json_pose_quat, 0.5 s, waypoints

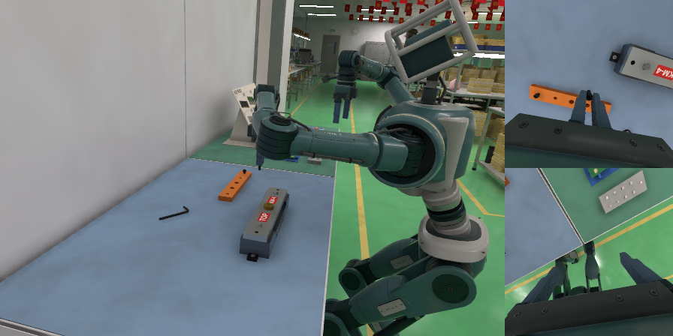R 317 -178 227, 0 0 -100, 0 -100 0, 110. L 462 172 117, 1 1 -100, -32 95 0, 11. Base. Camera -30 1109 458, 46 -83 -33, -86 -50 5
{"right": {"position": [0.317, -0.178, 0.227], "rotation": [0.001, -1.000, 0.000, 0.000], "gripper": 0.110}, "left": {"position": [0.462, 0.172, 0.117], "rotation": [0.008, -0.160, 0.987, 0.004], "gripper": 0.011}, "base": [0.000, 0.000, 0.000]}

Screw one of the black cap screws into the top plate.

{"left": {"position": [0.383, 0.215, 0.116], "rotation": [0.003, -0.567, 0.824, 0.003], "gripper": 0.000}}
